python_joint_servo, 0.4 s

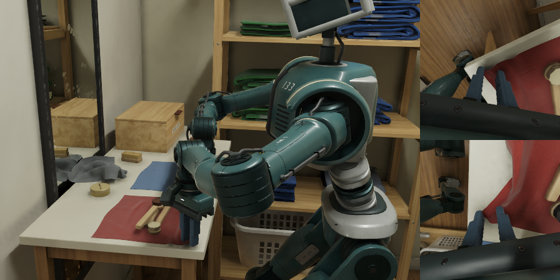R joints 72 14 -88 110 72 -94 -15, 335 17 18, 1 -1 -100, 94 35 1, 22. L joints 79 62 -96 130 -104 81 -60, 334 224 17, 0 -1 -100, 78 -63 1, 21. Torso joints 333. Base. Camera 191 1116 542, 11 -95 -30, -99 -12 2
right.servo_j([1.256, 0.237, -1.540, 1.916, 1.255, -1.639, -0.265])
right.gripper.move(0.022)
left.servo_j([1.377, 1.085, -1.673, 2.265, -1.818, 1.415, -1.050])
left.gripper.move(0.021)
torso.move(0.333)
base.move(0.000, 0.000, 0.000)

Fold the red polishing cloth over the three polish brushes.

right.servo_j([1.246, 0.237, -1.551, 1.909, 1.242, -1.628, -0.269])
left.servo_j([1.363, 1.082, -1.681, 2.256, -1.835, 1.402, -1.051])
